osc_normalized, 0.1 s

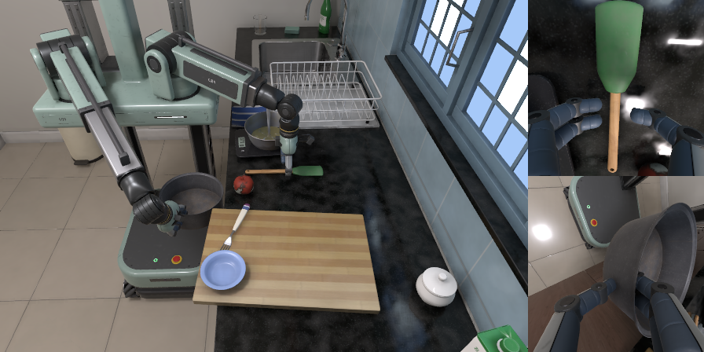R 431 188 811, -53 10 -84, -81 22 54, 0, tips 0 -8 143, 12 9 147, -12 9 146. L 252 538 863, 0 0 -100, 100 -1 0, 34, tips 0 26 129, 12 -25 130, -12 -25 131. Camera 1162 439 1689, -73 2 -69, 3 100 -1

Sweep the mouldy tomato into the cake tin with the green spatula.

[0.000, 0.000, 0.000, 0.000, 0.000, 0.000, 1.00, 0.000, 0.000, 0.000, 0.000, 0.000, 0.000, 0.000, 0.000, 0.000, 0.000, -0.004, -0.017, 0.000, 0.000, 0.000, 0.45, 0.000, 0.000, 0.000, 0.000, 0.000, 0.000, 0.000, 0.000, 0.000]
